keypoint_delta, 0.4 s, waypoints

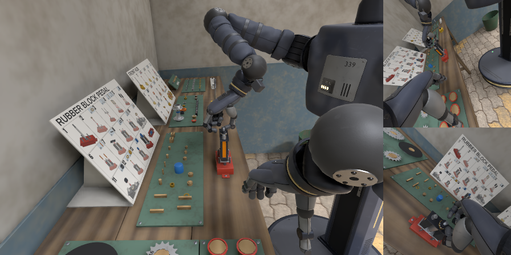R 70 328 654, 0 100 1, -100 0 -6, 9, tips 12 30 105, 18 65 108, 6 44 74, -10 40 66, -22 39 60. L 133 306 285, -1 100 -1, 19 0 -98, 96, tips 15 12 123, 21 -106 124, 4 -106 125, -13 -107 122, -28 -104 102. Base. Camera 447, -3 42 91, 100 7 0

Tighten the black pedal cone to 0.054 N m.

R508499493505501500496501500t508499501i500500500m500500500r500500500l500500500 L501501498499499500499499500 B500500501
